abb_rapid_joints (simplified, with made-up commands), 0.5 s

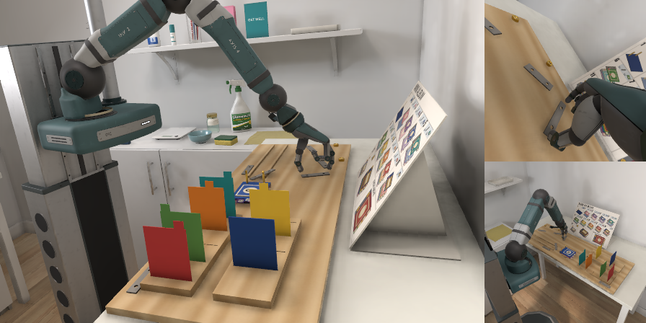R joints -30 51 97 -4 -7, 587 316 39, 2 -7 -100, 81 58 -2, 45, tips 15 6 121, 15 88 122, 6 44 74. Torso joints 723. Base. Camera 992 -650 414, -53 79 -31, 84 53 -9
MoveAbsJ [-29.9,50.9,97.2,-4.0,-7.2], v10, fine, tool0;
g_MoveTo 44.8;
Set_thumb [15.2,5.9,121.2];
Set_index [14.8,87.9,121.7];
Set_middle [5.9,43.6,74.3];
Set_torso [722.9];
Set_base [0.0,0.0,0.0];

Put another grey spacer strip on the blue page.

MoveAbsJ [-29.9,53.0,96.1,-5.0,-7.2], v30, fine, tool0;
g_MoveTo 45.2;
Set_thumb [15.5,5.4,120.8];
Set_index [14.9,87.9,121.8];
Set_middle [6.0,43.6,74.4];
